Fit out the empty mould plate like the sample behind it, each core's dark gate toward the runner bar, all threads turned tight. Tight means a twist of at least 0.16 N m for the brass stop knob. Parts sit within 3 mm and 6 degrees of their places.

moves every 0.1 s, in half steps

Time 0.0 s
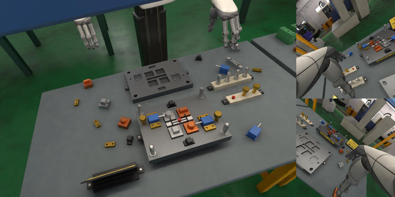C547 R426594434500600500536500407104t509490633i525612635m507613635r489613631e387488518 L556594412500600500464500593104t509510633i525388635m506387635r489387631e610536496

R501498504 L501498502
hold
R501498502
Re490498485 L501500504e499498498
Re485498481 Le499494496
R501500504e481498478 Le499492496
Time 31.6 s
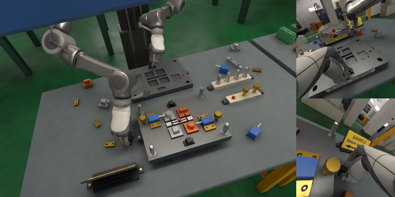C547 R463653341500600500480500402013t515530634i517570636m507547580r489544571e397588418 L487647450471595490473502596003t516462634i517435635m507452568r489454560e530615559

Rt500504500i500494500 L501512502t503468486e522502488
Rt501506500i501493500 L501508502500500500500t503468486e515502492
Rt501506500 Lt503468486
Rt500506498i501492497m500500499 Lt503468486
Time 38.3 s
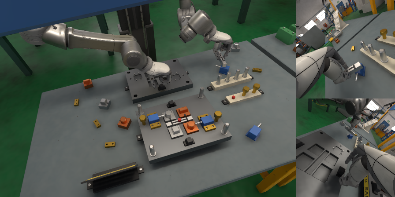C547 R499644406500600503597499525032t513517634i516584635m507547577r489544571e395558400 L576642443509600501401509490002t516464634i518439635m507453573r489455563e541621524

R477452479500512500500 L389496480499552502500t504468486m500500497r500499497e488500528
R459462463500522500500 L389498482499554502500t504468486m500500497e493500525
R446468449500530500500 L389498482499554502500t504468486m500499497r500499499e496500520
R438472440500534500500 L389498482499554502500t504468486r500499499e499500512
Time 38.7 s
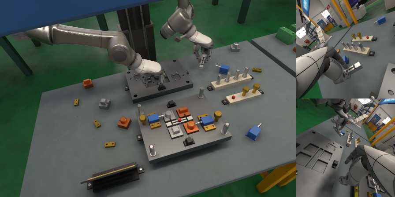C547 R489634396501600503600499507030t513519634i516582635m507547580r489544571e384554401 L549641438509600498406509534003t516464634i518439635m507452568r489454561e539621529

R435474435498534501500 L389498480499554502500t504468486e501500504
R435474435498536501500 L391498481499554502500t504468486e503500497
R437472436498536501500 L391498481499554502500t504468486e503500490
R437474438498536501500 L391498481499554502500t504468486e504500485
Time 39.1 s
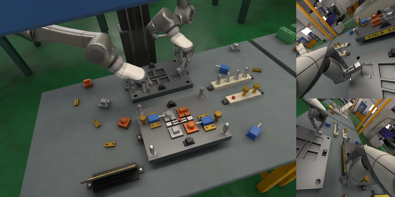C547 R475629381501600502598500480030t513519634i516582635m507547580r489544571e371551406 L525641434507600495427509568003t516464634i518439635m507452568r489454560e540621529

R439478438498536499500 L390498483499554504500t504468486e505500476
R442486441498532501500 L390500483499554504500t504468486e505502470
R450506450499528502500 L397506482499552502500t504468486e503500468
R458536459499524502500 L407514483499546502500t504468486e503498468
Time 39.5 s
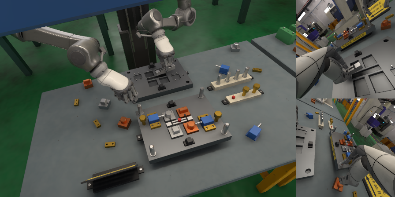C547 R462628369501600502590500457030t513519634i516582635m507547580r489544571e363550411 L502642430505600493458509590003t516464634i518439635m507452568r489454560e540621524

R466558465498520501500 L427516487499536504500t504468486e504498472
R473566471498518501500 L451510490499526504500t504468486
R479558479498514499500 L474506497499516502500t504468486
R486540490498508499500 L490500499t504468486
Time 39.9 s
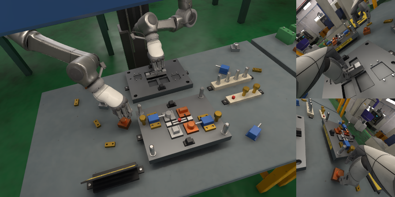C547 R456642362500600501585500447030t513519634i516582635m507547580r489544571e363559415 L492644428503600492474509596003t516464634i518439635m507452568r489454560e541621519

R493522496498504501500 Lt504468486
L501498502t504468486
Lt504468486
Lt504468486
Lt504468486
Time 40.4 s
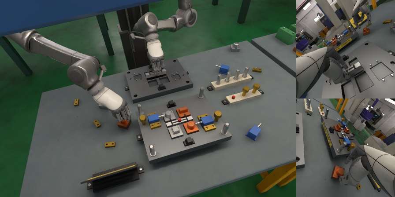C547 R456644362500600500584500446030t513519634i516582635m507547580r489544571e363561416 L492644428502600492474509596003t516464634i518439635m507452568r489454560e541621519

Lt504468486
Lt505468486
R503496503 L503498503t505468486
Lt505468486
Lt505468486
Lt505468486
Lt505468486
R501500502t500501500i500499500 Lt505468486
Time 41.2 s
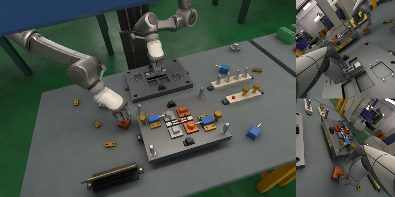C547 R456643362500600500584500446030t513519634i516582635m507547580r489544571e363561416 L492644428502600492474509596003t516464634i518439635m507452568r489454560e541621520

R499506502t501504500i500495500 L501502502500496500500t505468486
R499516502 L503506503498492499500t505468486
R499524502t501504500i500495500 L503508503498492499500t505468486
R501526502t501503500i500495500 L501510502t505468486
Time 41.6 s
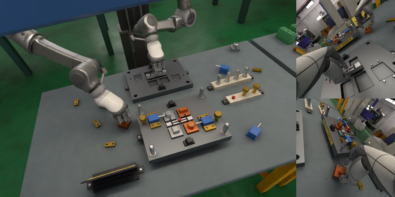C547 R456648362500600500584500446023t514523634i516577635m507547580r489544571e364563416 L493645428503600491469509595003t516464634i518439635m507452568r489454560e539621520

R501520502t501503500 L501510502t505468486
R501510502t501503500i500495500 L501508502t505468486
R501504502t501503500i500495500 L501506502t505468486
R501500502t501503500i500495500 L499502502t505468486
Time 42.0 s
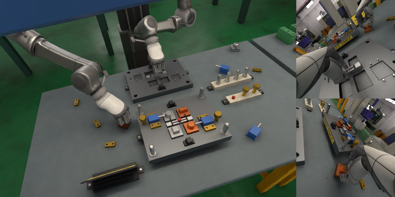C547 R456650362500600500584500446017t515527634i517572635m507547580r489544571e365565417 L493648428503600491469509595003t516464634i518439635m507452568r489454560e539621521

Rt501503500i500495500 L501502502t505468486
Rt500503501i500495500 L503502503t505468486
Rt500503501i500494500 L503504503t505468486
Rt500504499i501493498 L501504502t505468486
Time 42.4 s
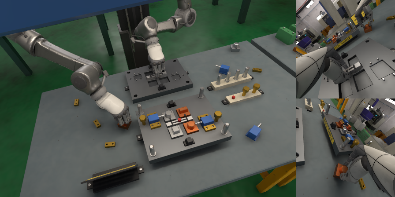C547 R456650362500600500584500446013t515529635i516569636m507547580r489544571e365565417 L493649428503600491469509595003t516464634i518439635m507452568r489454560e540621521

Rt501517495i503481494m500500497r500500498 L499502502t505468486
Rt503529489i506471487r500500497 Lt505468486
Rt504533487i506468485m500500496r500500497 Lt505468486
Rt504535486i507468485m500500497r500500497 Lt505468486
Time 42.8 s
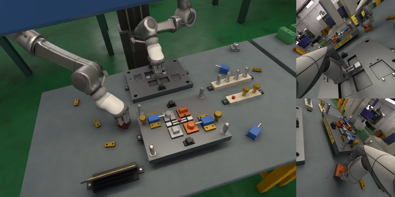C547 R456650362500600500584500446011t515530634i516566635m507547577r489544569e365565417 L493649428503600491469509595003t516464634i518439635m507452568r489454560e540621521

R501496502t503534486i506468485m500500497r500500497 L501502502t504476491i504524490
R505488504500502500500t503534487m500500497r500500497 L501500502t501491497i501509497
R508474509500504500500t503533487m500500497r500500497 Lt500501500i501500500
R516450517500508500500t503533487m500500497r500501497 L501498502i501500500
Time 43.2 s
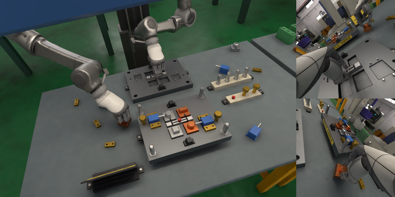C547 R457647363500600501583500444011t515530634i518567635m507547573r489544564e364565417 L493649428503600491469509595005t516465634i518437636m507452568r489454560e540621521

R523432530500512500500t504534487m500500497r500501497 L501494504t500501500i500500499
R532424541498516499500t504534487m500500497r500501497 L503486505t500501500i500500499
R538432549500520500500t504534487m500500497 L507474504t500502499i500498499
R547454560500526500500t504534487m500501497r500501498 L520468504500506500500t499506500i499492500m500501503r500501503
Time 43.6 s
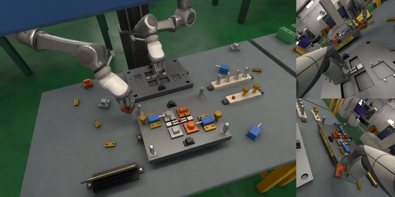C547 R463633371500600500574500433011t515530634i518567635m507547569r489545561e363566419 L494645428503600491470509595007t516467633i518436635m507452568r489454560e539621521

R557478569500532500500t504534486e536558513 L539470503500512500500t499509500i499489500m500500505r500501506e545494494
R561492576500534500500t504534486r500501499e550572515 L567484507502520501500t498510501i498487501m500503506r500501507e582486503
R566498582500536500500t504534487e564578517 L589496509504526501500t498511500i499488500m500501507r500501506e610474515
R566500582498536501500t504534487e575578520 L603502511504530501500i500491500m500500507r500501505e629460523
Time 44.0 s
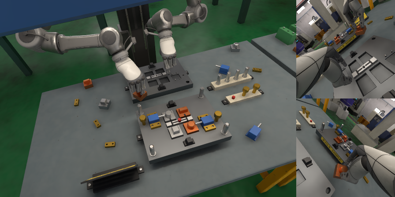C547 R476632387501600500554499416011t515531634i518567635m507548568r489546560e372581423 L509642429501600493486507599025t514479634i516421635m507454576r489455568e556618523

R565500584498536501500t504534487e587576523 L609502513502532501500t499504500i500495500r500501504e636446525
R565502584500536500500t504534486e597574526 L609502511502534501500e638432526
R565502584500536500500t504534486e604570530 L609502511504534501500m500500501e635418523
R564504581499536502500t505534486e610564538 L607502510504532501500e627406520
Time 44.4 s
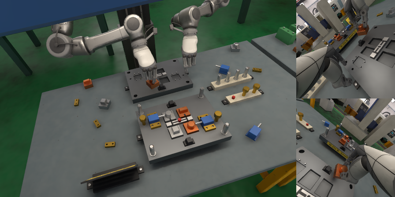C547 R490633405501600498529498404011t515531634i518567635m507548568r489546560e392597429 L533643432500600495512505599030t513482634i516417636m507453580r489456571e585603529

R562508581499534502500t505534486e610556544 L607504512504532501500e618394516
R556514573499530502500t505534486e597546545 L607504512502532499500
R545520561499526502500t505533486e579534544 L607502510502532499500
R529520542500518500500t505533486e553522534 L607502510504534499500
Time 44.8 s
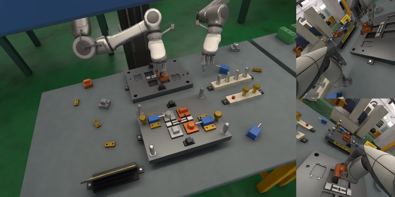C547 R501637419500600498507498400011t515531634i518567635m507548568r489546560e412608439 L557644434499600498536502593030t513482634i516417636m507453580r489456571e609579532

R516512523500510500500t505533486e530512519 L604502509504534499500
R505504512t505533487 L593502508502530499500
Rt505533487 L581502507502524499500
Rt505533487i505468485 L560500507502518499500
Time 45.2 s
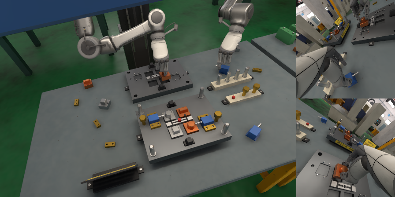C547 R503638421500600498504498400011t515531634i518567635m507548568r489546560e416609442 L575645435500600500553500585030t513482634i516417636m507453580r489456571e621554527

Rt505534486 L536498504502510499500
Rt505534486 L515498504
Rt505534487 L501498502500502500500
Rt505534487
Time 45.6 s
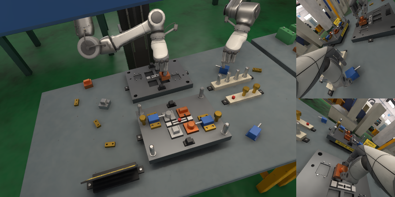C547 R503638421500600498504498400011t515531634i517567635m507548568r489546560e416609442 L580645436500600500558500582030t513482634i516417636m507453580r489456571e623548524

R498496501t505534487
Rt505534487
Rt505534486
R496496501t505534486 L495498503
R494498500t505534486 L493498502
Rt505534487
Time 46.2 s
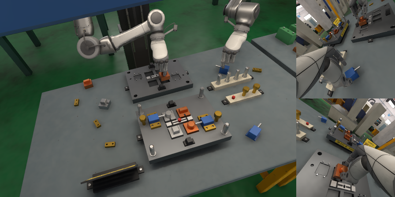C547 R502639421500600498504498400011t515530634i517567635m507548568r489546560e415609442 L580645436500600500558500582030t513482634i516417636m507453580r489456571e623548524

Rt505534487
Rt505534486
Rt505534486
R498496501t505534486 L498500501500498500500t500497500i500503500
R495502503501502498500t505534487 L500510500500496500500t501495500i500505500
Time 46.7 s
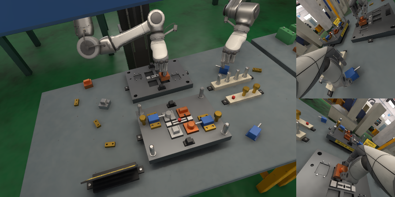C547 R502639420500600498504498400011t515530634i517567635m507548568r489546560e415609442 L580645436500600500557500582030t513481634i516418636m507453580r489456571e623548524

R495508503503502497500t505534487 L500520500500494500500i500505500
R496512501t505534486 L500526500t501496500i500506500
R496512501t505534486 L499526502t501496500i500506500
R498510501t505534486 L498520501i500506500
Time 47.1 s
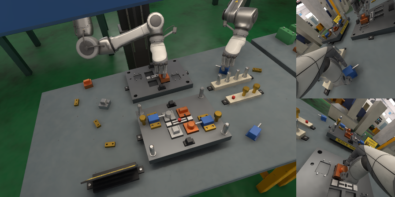C547 R502642421501600499503499400011t515530634i517567635m507548568r489546560e414610444 L580651436500600501555500583021t514476634i516425636m507453580r489456571e622553524

R498506501t505534487i506468486 L498510501t501496500i500506500
R497508503t505534487 Lt501496500i500506500
R497510503t505534486 Li500506500
R498510501t505533487i506467485 Lt501496500i500501499
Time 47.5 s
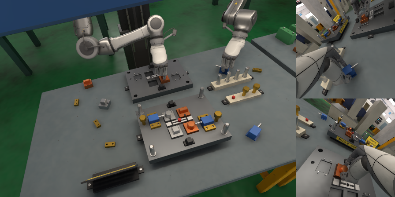C547 R502645421501600499503499400011t515531634i517568636m507548568r489546560e413610444 L580653436500600500555500583014t515472634i516430636m507453580r489456571e621554524

R498508501t504533487 Lt500496499i501506498
Rt504533487 Lt501483495i503518494m500500498r500500498
Rt505533487 Lt503472490i505530488m500500496r500500497
Rt504533487 Lt503468487i506533485r500500497
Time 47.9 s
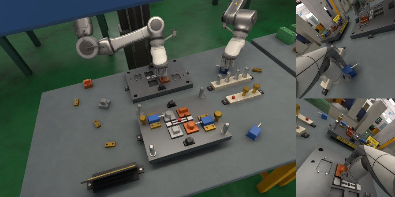C547 R502646421501600499503499400011t515531634i517567636m507548568r489546560e413611445 L580653436500600500555500583012t515471634i517432635m507453579r489456570e621555524

Rt504533487 Lt503468488m500500497r500500497
R498502501t502521494i503479493 Lt504468488m500500497r500500497
Rt500504499i500496499 Lt504468488m500500497r500500497
R498500501t500499500i500501500 L496492501500498500500t504468488m500500497r500499497
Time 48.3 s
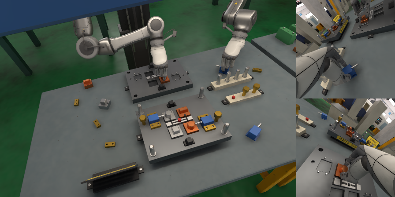C547 R502646421501600499503499400012t515530634i516568636m507548568r489546560e413611445 L580653436500600500555500583011t515470634i517433635m507453574r489456566e621555524

L494480500t504468488m500500497r500499497
R498498501i500501500 L482470499498494499500t504468488m500500497r500499497
Rt500500499i500501500 L458468494498486499500t504468488m500500497r500499497
R497494503t500497500i500504500 L435472494500478500500t504468488i506532486m500499497
